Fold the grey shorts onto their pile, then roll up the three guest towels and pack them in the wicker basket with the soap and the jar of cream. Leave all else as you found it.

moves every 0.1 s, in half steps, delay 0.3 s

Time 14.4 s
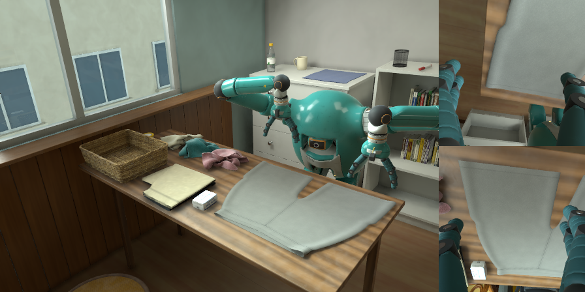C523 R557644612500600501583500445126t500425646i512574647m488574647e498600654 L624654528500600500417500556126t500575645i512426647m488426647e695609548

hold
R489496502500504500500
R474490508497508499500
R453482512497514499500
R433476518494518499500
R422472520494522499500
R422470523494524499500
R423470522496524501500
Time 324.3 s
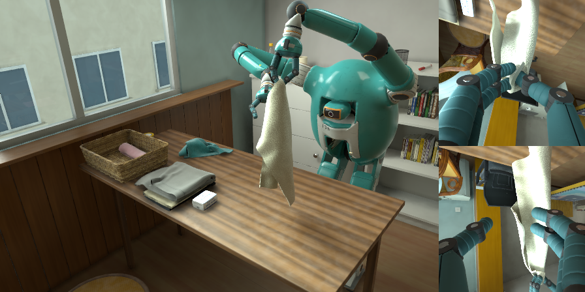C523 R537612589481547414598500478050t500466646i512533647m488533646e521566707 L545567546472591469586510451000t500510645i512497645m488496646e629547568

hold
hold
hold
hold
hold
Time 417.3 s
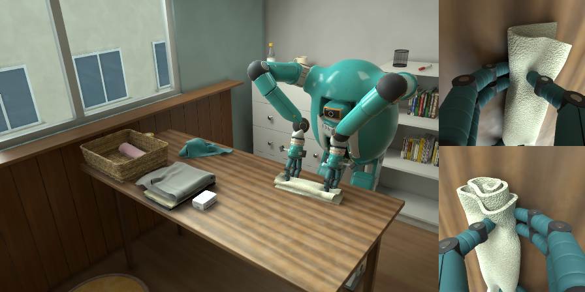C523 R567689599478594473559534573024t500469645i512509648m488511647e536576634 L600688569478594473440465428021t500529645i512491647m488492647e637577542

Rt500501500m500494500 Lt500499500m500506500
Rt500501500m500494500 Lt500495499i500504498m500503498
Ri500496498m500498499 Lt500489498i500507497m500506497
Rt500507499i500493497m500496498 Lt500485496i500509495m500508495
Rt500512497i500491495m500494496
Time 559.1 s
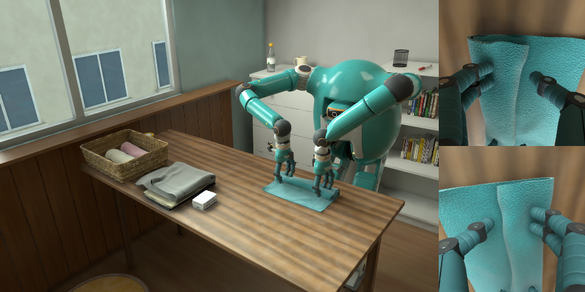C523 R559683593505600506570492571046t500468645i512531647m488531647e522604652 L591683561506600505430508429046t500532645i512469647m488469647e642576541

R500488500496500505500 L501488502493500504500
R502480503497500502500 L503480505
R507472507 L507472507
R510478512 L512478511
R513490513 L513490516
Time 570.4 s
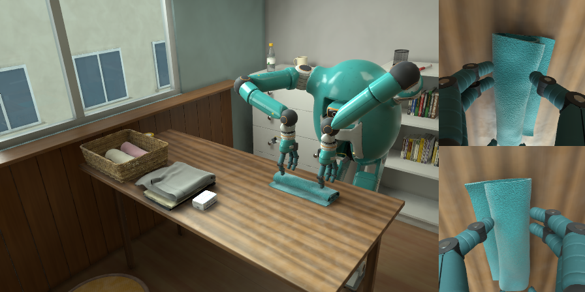C523 R562676596499600500569501573046t500468646i512531647m488531647e521597654 L594676564499600500431499427046t500532645i512469647m488469647e646567542

R505504504497500502500 L503504505497500502500
R508508509495500503500 L508508509495500503500
R510514512493500507500 L512512514492500505500
R512520514489500509500 L514518515489500509500
R512524511488498510500 L512524511489500509500
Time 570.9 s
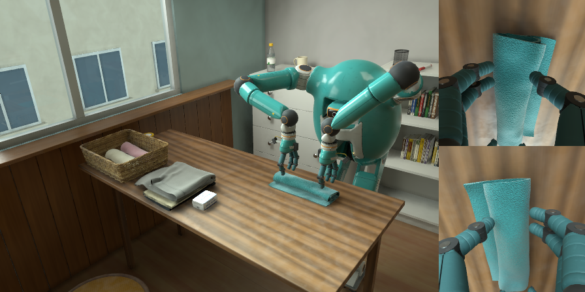C523 R563677597498600498569503573045t500468646i512531647m488531647e521597655 L595677565498600498431497427045t500532645i512469647m488469647e645567542

R507526507489500509500 L508528509491500508500e487516502
R503532505493500504500 L503532505494500506500e493532490
R501536502 L501534502
R500532500 L500530500
R500522500 L500522500
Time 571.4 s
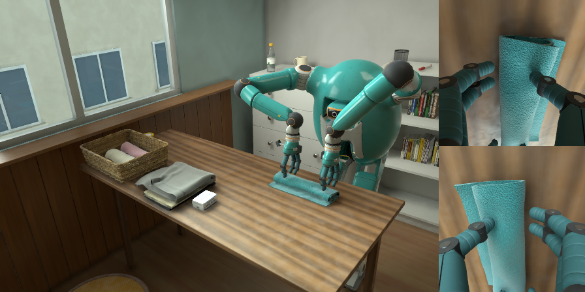C523 R565684599490599490568514572045t500468646i512531647m488531647e521601655 L597683568490599490432486428045t500532645i512470647m488470647e642569543

R500516500
Rt500499500
L502508499
hold
Rt500503501i500496500m500496500 Lt500496501i500505500m500504500
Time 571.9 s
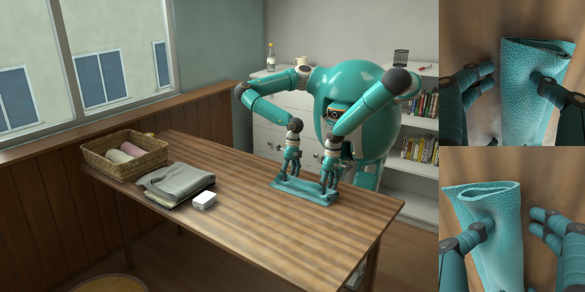C523 R565688599490599489568515572044t500469645i512531647m488531647e521604654 L597687568489599489432485428046t500532645i512470647m488470647e641572543

R498510501i500495500m500495500 L502510499i500506500m500505500
R497512499503498501500t500504501i500495500m500495500 L501514497t500496500m500505500
Rt500501500i500495500m500495500 L502514499501498497500t500498500i500506500m500505500
R498512501503500501500t500499500i500495500m500495500 L502514499t500501500i500506500m500505500
R498512501502500499500i500495500m500495500 L502512499502500499500i500506500m500505500
R497510499502500499500i500495500m500495500 Li500506500m500505500
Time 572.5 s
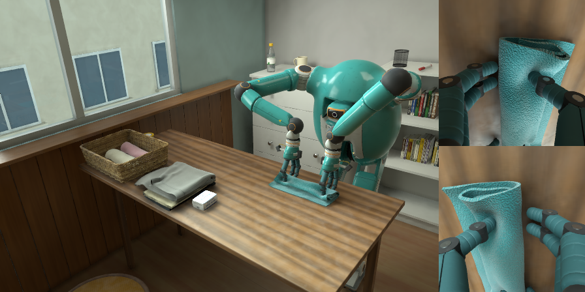C523 R565688599489599488567517572038t500471645i512526647m488526647e521604654 L597688567489599488433484428038t500529645i512475647m488474646e640573543

R496510498500500500500t500498501i500495500m500495500 L501512497500500500500i500506500m500505500
Ri500495500m500495500 Lt500501501i500506500m500505500
R496510498500500500500i500495500m500495500 L499510496499500498500i500506499m500505500
R496510498500500500500i500495500m500495500 L498510494499500498500i500507499m500505500
R496510498499500503500i500495500m500495500 L498510494498500501500m500506500
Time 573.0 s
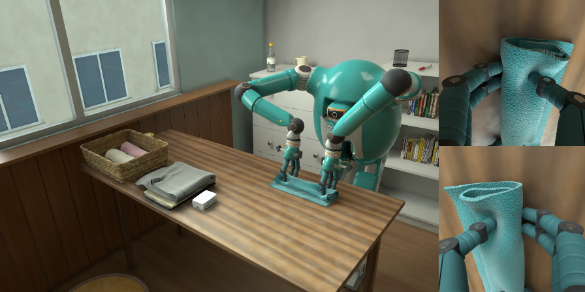C523 R565689598487598486567519572030t500471644i512519647m488519647e521605654 L597688567487598486433481428031t500530644i512483647m488480647e641573543

R495510496499500503500i500495500m500494500 L498512494498500501500i500506500m500506500
R495508496498500501500i500494500m500494500 L498510494498500501500i500505500m500506500
R493508497498500501500i500494500m500494500 L498510494498500501500i500505500m500506500
R494508499499500503500i500494499m500494499e502498499 L499510496497500502500t500501501i500506500m500507500
R494508499498500504500i500494499m500494499e502498496 L499510496497500502500i500506500m500507499
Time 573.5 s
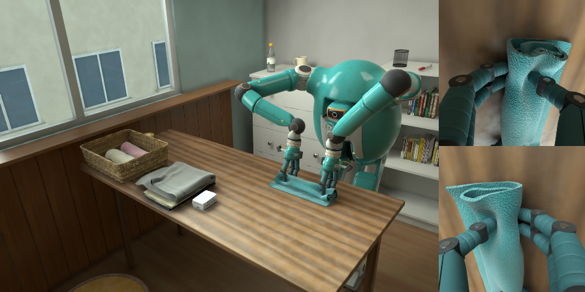C523 R564689598484597484566522571024t500472644i512512647m488512647e521605654 L596688567485597484434478429025t500530645i512489647m488486647e640574543

R496508498496500505500i500494500m500494500 L498510494497500502500i500506499m500507499
R496508498497500502500m500494500 L499510496497498502500i500506499m500507499
R496506498498500501500i500494500m500494500 Li500505499m500506499
Rt500503500i500497498m500497498 L499508496i500502499m500504499
Rt500508499i500494497m500494497 Lt500495499i500504498m500504498
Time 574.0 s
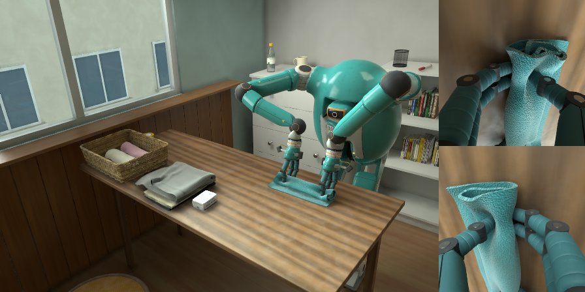C523 R564689597481596480565528571020t500469645i512506647m488506647e522605653 L596688566481596480434472430020t500531645i512495647m488493647e640575542

Rt500513497i500492495m500492495 Lt500490498i500507496m500506497
Rt500513497i500492496m500492496 L501508497t500488497i500509495m500508496
Li500508496
hold
hold
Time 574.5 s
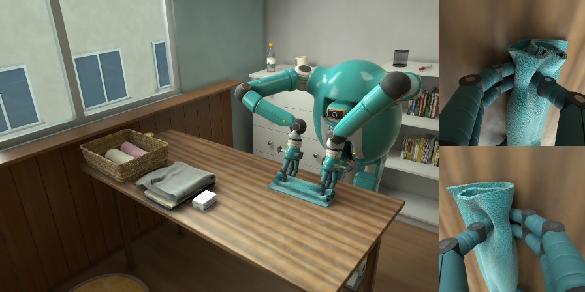C523 R564689597480596479565529570016t500469645i512501646m488502646e522605653 L595688566480596479435471430015t500531645i512499646m488497646e640575542

R498494501 L503494498501500497500
R498482501 L504484499e502478506
R503484508507500496500 L509486506506500494500
R509492513511500491500 L512492514511500491500
R513496516512500490500 L514496515512500490500
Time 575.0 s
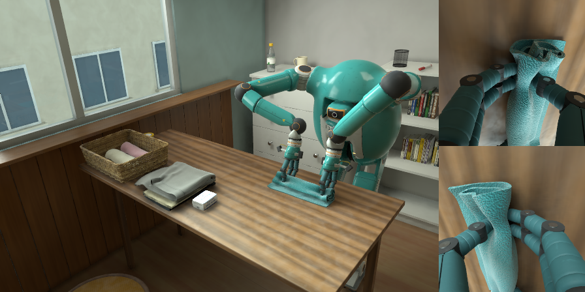C523 R563687597481596479565528570013t500470645i512501645m488501645e521604654 L596686566481596479435471430013t500529645i512500645m488499645e640573543

R513496516511500491500 L514496515511500491500
R513496516511500491500 L514496515510498489500t500491498
R514498517512500490500 L514498517511498488500
R514498517512500490500 L514498517512500490500
R512496514512498490500 L513498513512500490500t500491498i500507497e503496501
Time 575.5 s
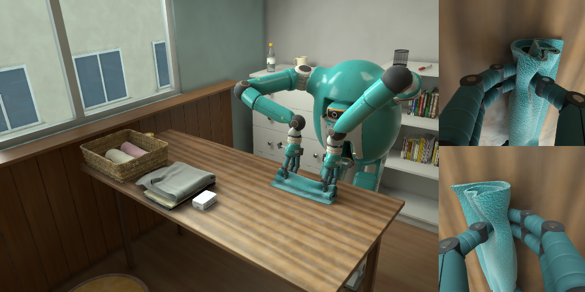C523 R567685601489599488567516573013t500471645i512501645m488501646e521602655 L599685570489599488433484427012t500529644i512500645m488499645e641570543

R502492503519500485500 L506494501518498483500
R494490494526500478500m500493497 L493488490523498477500
R491488489528500474500 L488488486527500475500t500491498m500506497
R490486488528500474500t500510498i500493497 L488488486530500476500
R488488489528500477500 L490488488528500477500
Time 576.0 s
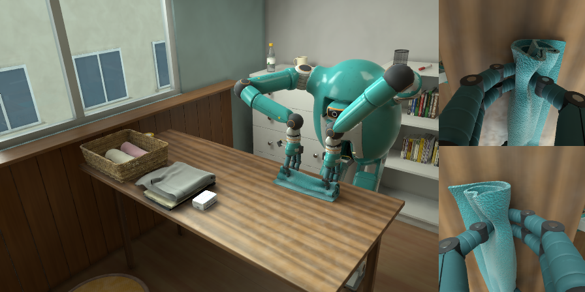C523 R569684604502600504567495574013t500472645i512501646m488502646e521600654 L601683572504600502433504426012t500528644i512500646m488498645e643571542

R487490487526500478500 L490490488526500478500m500507497
R487490487525502479500m500492496 L488492486525500479500
R488492489525502479500i500492496 L488494486525500479500
R490492488525500479500 L488492486523500477500t500491498i500508496
R488492486525500479500 L487492484523500477500
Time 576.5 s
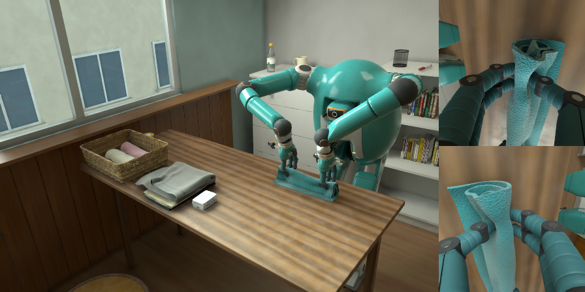C523 R566680600524593527563463569013t500473645i512502646m488502646e524603650 L599679569525593527438537431011t500527644i512499646m488498646e644582538

R483496482526500478500 L485498481525500479500i500509496
R480504480526500478500e537528451 L483504478526500478500
R480506480526500478500t500509498e544530447 L482506476525500476500
R480504480523500480500m500491496e550534445 L480506477522500479500
R483506482514500488500e543526460 L482506480513500487500
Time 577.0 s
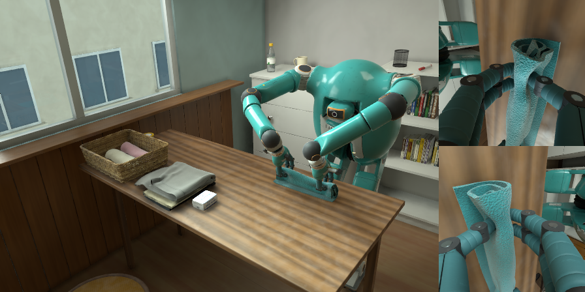C523 R563678596542577547552436557012t500473645i512502646m488502646e530610639 L595678565543577547448564443011t500526644i512499647m488498646e636597542

R485508484503500498500e528510477 L486508483501500497500
R486510485496500505500t500509498 L488510482495500503500
R486510485494500506500 L488510482493500504500
R489508490 L492508488
L497504495
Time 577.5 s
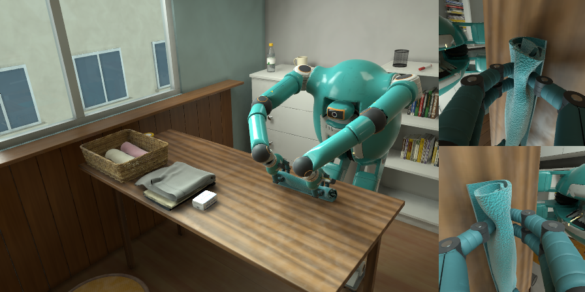C523 R558680592549569554546427551012t500473645i512502646m488502647e539615630 L591679560549568554454573449011t500526644i512499647m488498646e627609550

hold
R500500500
hold
R500500500498500501500 L499500498498500501500
R499502498489500509500t500504499i500501499m500501499 L498502497489500509500t500497500i500499499m500499500
R498504497479500519500t500490501i500525503m500524502 L497502495480500520500t500511502i500475503m500475503
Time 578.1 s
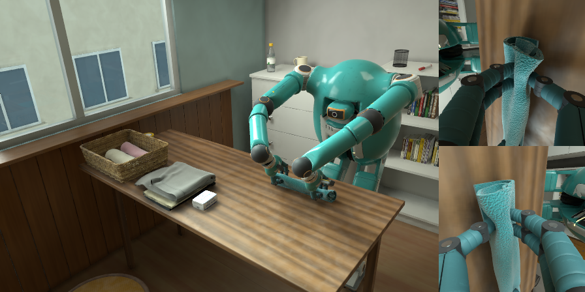C523 R557680590548570553547429552012t500473645i512502646m488502647e541615629 L590680559548570553453572448011t500526644i512499647m488498646e626610551

R497502495472500523500t500479501i500543501m500543501 L497500495473500525500t500522501i500458501m500461502
R498504494470500524500t500477500m500538500 L496502498472500526500t500523500i500456499m500457499
R496504493470500524500i500529498m500529498e465464537 L494502499472500526500i500470497
R496506493470500524500t500493500i500514498m500514498 L495504496472500526500i500486498m500485498e530440483
R494506494472500523500 L496504493473500525500t500502500i500495499m500495499
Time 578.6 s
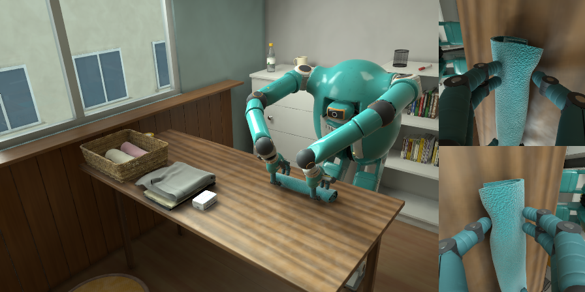C523 R556682589535585539557448563064t500455646i512536649m488536649e532609637 L588681557536585538443552437063t500545646i512464649m488465649e634597543

R494504494472500523500 L496504493475500524500
R497506495475500521500t500501500 L498506497478500521500
R498504494479500519500 L496504498479500519500
R498500497484500515500 L497498499482500517500
R496494498484500513500 L499494498485500514500
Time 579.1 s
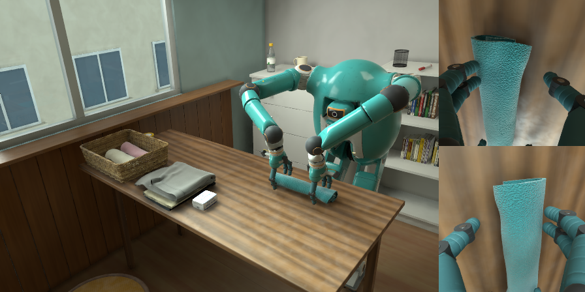C523 R554684587514598516565479573084t500448646i512550647m488550647e526602645 L587683556515598516434522428084t500551646i512450647m488450647e640584540

R498492497486500512500 L498492497488500510500
R498492497489500509500 L496492498489500509500
R495490496493500507500 L498492497493500507500
R495490496493500504500 L497490495494500506500
R498482497497500502500 L498482497
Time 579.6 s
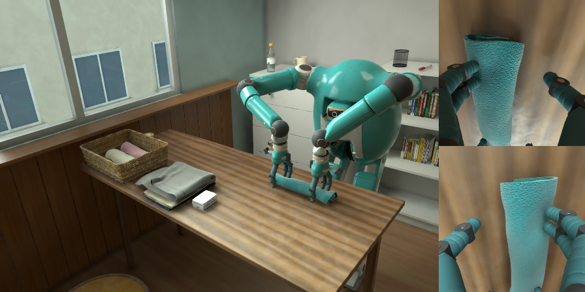C523 R554683586502600503567497574084t500449646i512550647m488550647e524599649 L586682555502600503433503426084t500551646i512450647m488450647e642576541

R502472499 L500472500
R504470502e499476503 L502470503
R504478507 L503478505
R506488506 L504488507
R511496505 L505496511
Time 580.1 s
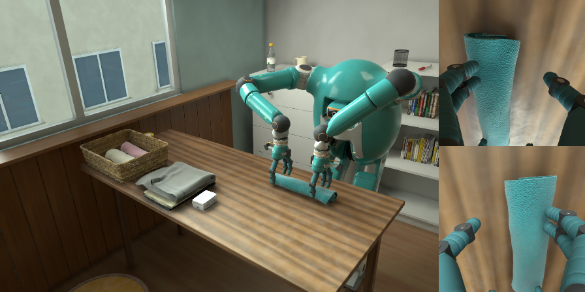C523 R553677585500600500567500574084t500449646i512550647m488550647e523595650 L585676554499600500433499426084t500551646i512450647m488450647e644572541

R517500508 L507500517e494486509
R523500509 L506500524e490486511
R528500513 L507500529
R530500514 L508500531
R523502509 L507500522
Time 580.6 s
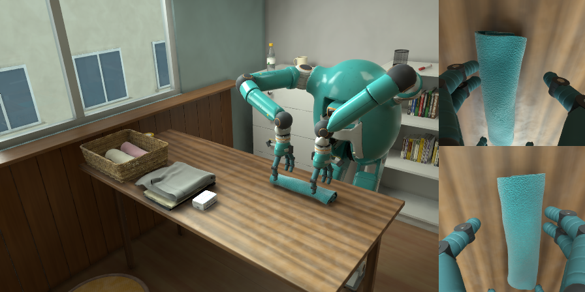C523 R557676587500600500567500574084t500449646i512550647m488550647e523594650 L587675558499600500432500426084t500551646i512450647m488450647e643569543

L502500511
hold
hold
R498508497t500497500i500503500m500503500 L499508498t500501500i500498500m500498500
R494518494t500496500i500504500m500504500 L498518497499498498500t500504500i500496500m500496500
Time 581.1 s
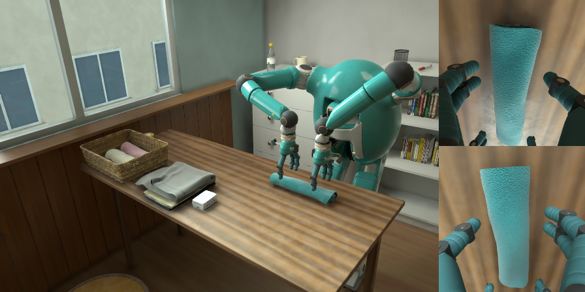C523 R561676589500600500567500574084t500449646i512550647m488550647e524594649 L588675563499600500432499426084t500551646i512450647m488450647e642567544

R494532494 L498532497
R494538494 L496540498
R498542497 L499542498502500499500
R500542500 L502540499
R500536500 L502534499
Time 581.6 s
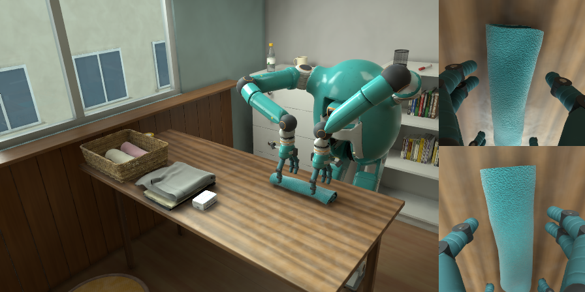C523 R560682588500600500567500574091t500446646i512553647m488553647e524598648 L587681562500600500433500426091t500555646i512447647m488447647e640572544

R500526500 L500524500
R500512500 L500512500
hold
hold
hold
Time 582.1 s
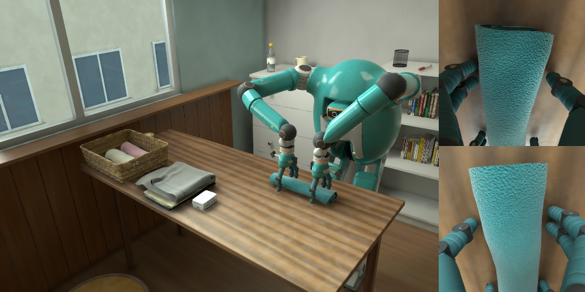C523 R560689588500600500567500574091t500446646i512554647m488554647e525602647 L588689562501600500433501426092t500555646i512446647m488446647e637577544

Rt500511500i500492500m500492500 Lt500489500i500508500m500508500
Rt500514500i500488500m500489500 Lt500485500i500511500m500511500
Ri500488500m500488500 Li500511500m500512500
Ri500488500m500488500 Lt500494500i500512500m500512500
Ri500488500m500488500 Li500512500m500512500
Rt500502500i500488500m500488500 Lt500498500i500512500m500512500
Rt500508500i500488500m500488500 Lt500492500i500512500m500512500
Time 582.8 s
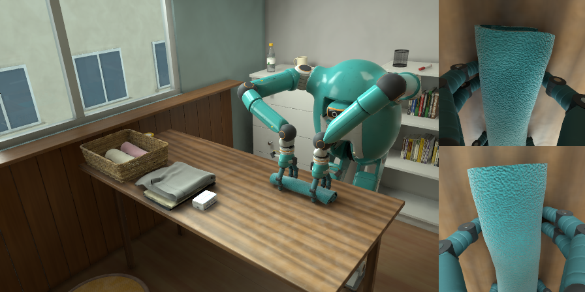C523 R560689588500600500567500574068t500458646i512542647m488544647e525602647 L588689562500600500433501426067t500542646i512457647m488457647e637577544

Rt500511500i500488500m500488500 Lt500489500i500512500m500512500
Rt500512500i500488500m500488500 Lt500488500i500513500m500513500
Rt500513500i500494500m500488500 Lt500488500i500507500m500506500
Rt500513500i500494500m500494500 Lt500487500i500506500m500506500
Rt500506500i500495500m500495500 L500502500t500497499i500504499m500504499
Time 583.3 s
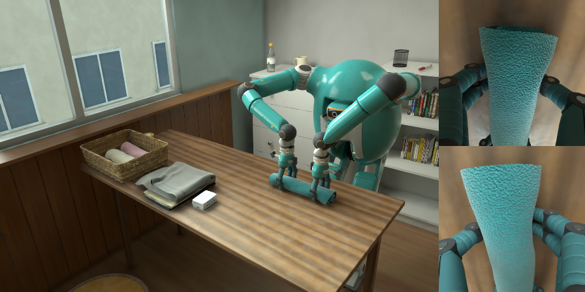C523 R560689588500600500567500574042t500467646i512525647m488527647e525602647 L588689562500600500433501426041t500533646i512474647m488475647e637577544

Rt500506500 Lt500495498i500508498m500508498
R500502500t500505498i500497499m500495499 Lt500491497i500511497m500511497
Rt500509497i500495498m500492498 Lt500490497
Rt500510496i500493497m500491497
Ri500494498m500493498 Lt500494498i500506498m500506498
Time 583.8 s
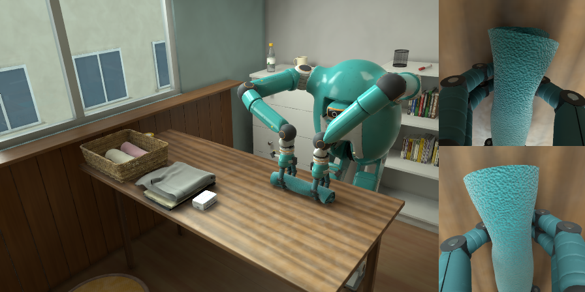C523 R560689588500600500567500574023t500479646i512518647m488519647e525602647 L588689562500600500433501426026t500524645i512481647m488481647e637577544

Rt500506498 Li500505499
Rt500504499i500497500m500496499
Rm500497499 Lm500505499
Rt500503499
Ri500498500m500498500 Lm500506499
Rt500502500i500499500
Rt500501500m500499500 Lt500494498i500505498
Ri500499500
Rt500501500 Lt500494499i500504499
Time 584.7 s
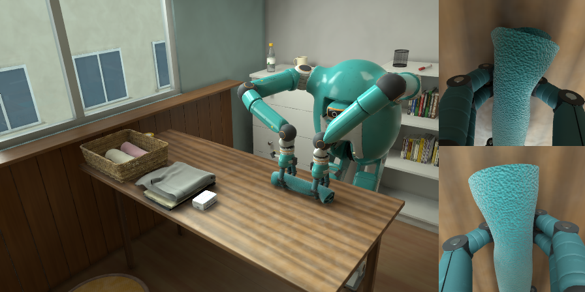C523 R560689588500600500567500574017t500482645i512516647m488516647e525603647 L588689562500600500433500426016t500520645i512487646m488487646e637577544

Lt500495499m500504498
hold
Rt500501500i500499500 Lt500496499i500503499m500504499
Lt500497499m500503499
Lt500498500i500502500
Li500501500m500503500
Lt500498500m500502500
L500500500
Rt500501500 Lt500498500
Li500501500
Lt500499500m500502499
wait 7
R499486498t500504499i500497499m500496499e500484500 L500486500t500495499i500503499m500504499
R499470498t500507497i500495498m500494498 L499470498t500492498i500506498m500507498
R498450497t500509497i500493498m500492498 L498452497t500491497i500507497m500508497
R498440497i500494498 L498444497t500491497i500507497m500508497
R494438494 L494442494498498501500
R491446494498500501500t500507497i500495498m500494498 L491446494i500506498
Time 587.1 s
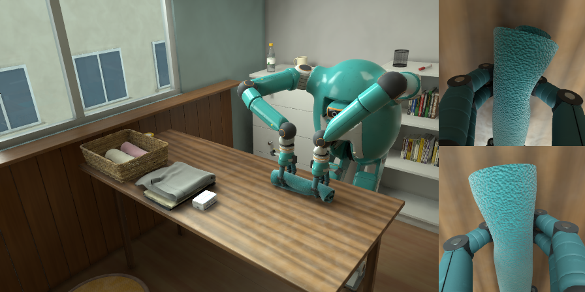C523 R560685588500600500567500574014t500483645i512514646m488514646e524598648 L587684562500600500433500426014t500519645i512488646m488488647e639573544

R486450493498498501500 L487450494498498501500
R480450492498496501500 L481452493498496501500
R475450490498496501500 L475452490498496501500
R469452489498496501500t500507498e498470511 L472454490497496502500
R462456489499496503500 L465454490497496502500
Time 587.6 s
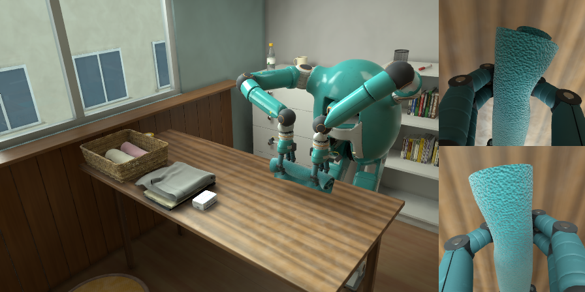C523 R557670586499600499566501575011t500485644i512513646m488513646e523591650 L585670561499600499434499425012t500518645i512489646m488489646e643565544

R456456488498496504500 L459456489497496502500
R451458487 L453460487
R445460486498496501500 L450462485498496501500
R441464484498496501500 L444464484497496502500
R437464484497496502500 L440464485497496502500
